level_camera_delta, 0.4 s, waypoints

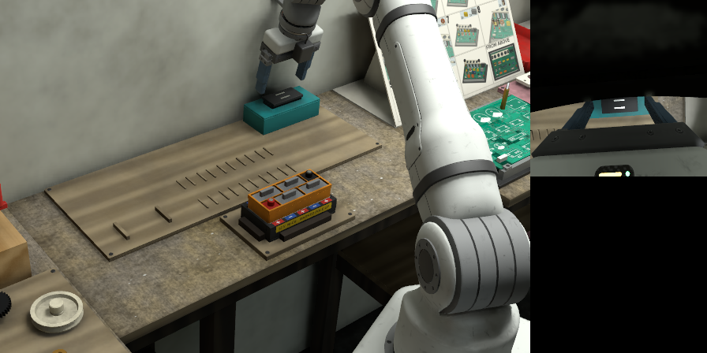R 70 763 1462, -15 97 19, 78 0 62, 92. Camera 848, 3 56 83, 100 -5 0

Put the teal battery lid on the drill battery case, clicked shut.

R500530501
